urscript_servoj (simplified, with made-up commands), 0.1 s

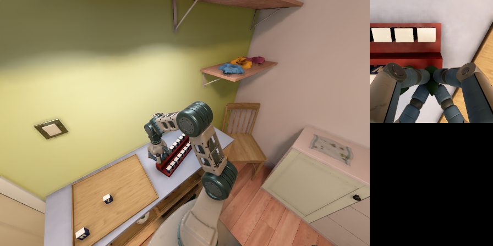R joints 72 -85 22 108 -1 49 -48, 475 -70 916, 0 1 -100, 47 88 1, 15, tips 0 -16 156, 17 0 157, 0 18 157, -17 0 157. Torso joints 596. Base. Camera 6 108 1581, 61 -50 -62, -64 -77 0
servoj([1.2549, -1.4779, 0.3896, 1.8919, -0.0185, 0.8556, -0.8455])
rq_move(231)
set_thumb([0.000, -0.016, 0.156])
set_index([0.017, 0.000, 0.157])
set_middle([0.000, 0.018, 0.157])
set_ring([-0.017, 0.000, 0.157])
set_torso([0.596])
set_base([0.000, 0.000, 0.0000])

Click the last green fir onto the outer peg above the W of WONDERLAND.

servoj([1.2524, -1.4747, 0.4107, 1.8963, -0.0184, 0.8326, -0.8470])
rq_move(254)
set_thumb([0.000, 0.004, 0.144])
set_index([-0.015, 0.000, 0.134])
set_middle([0.000, -0.015, 0.134])
set_ring([0.017, 0.000, 0.134])
set_base([0.000, 0.000, 0.0003])
